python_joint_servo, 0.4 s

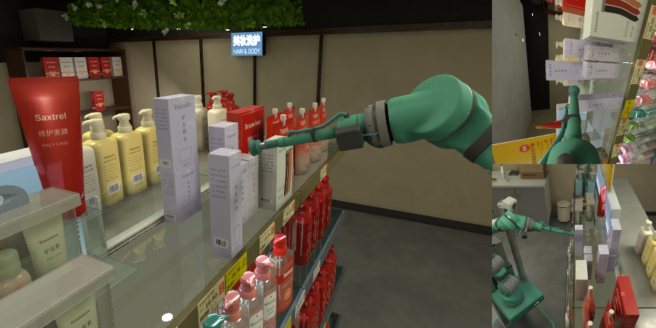R joints -21 -20 -10 92 16 58 33, 435 280 1493, 67 69 -27, -2 -34 -94, 40. Torso joints 431. Camera -137 479 1652, 91 -29 -30, -31 -95 -1
arm.servo_j([-0.373, -0.353, -0.180, 1.614, 0.286, 1.014, 0.570])
arm.gripper.move(0.040)
torso.move(0.431)

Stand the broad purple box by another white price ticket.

arm.servo_j([-0.414, -0.237, -0.137, 1.555, 0.470, 0.748, 0.535])
